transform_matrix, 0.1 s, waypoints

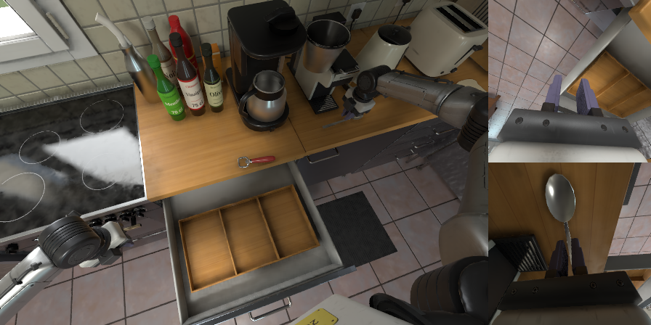R 478 -627 956, 0 0 -100, -100 8 0, 10. L 390 260 1004, 0 0 -100, 26 -97 0, 28. Base. Head -27 65. Camera 214 -28 1593, 38 -19 -91, -46 -89 0
right matrix: -0.078 -0.997 0.000 0.478 -0.997 0.078 0.000 -0.627 0.000 0.000 -1.000 0.956; gripper: 0.010
left matrix: 0.966 0.260 0.002 0.390 0.260 -0.966 -0.002 0.260 0.002 0.003 -1.000 1.004; gripper: 0.028
base: 0.000 0.000 0.000
head: -0.473 1.135

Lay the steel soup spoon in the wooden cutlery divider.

right matrix: -0.072 -0.997 0.001 0.479 -0.997 0.072 0.001 -0.626 -0.001 -0.001 -1.000 0.945; gripper: 0.026
left matrix: 0.963 0.271 -0.001 0.390 0.271 -0.963 -0.002 0.260 -0.002 0.002 -1.000 1.003
base: 0.001 0.000 0.001
head: -0.475 1.135
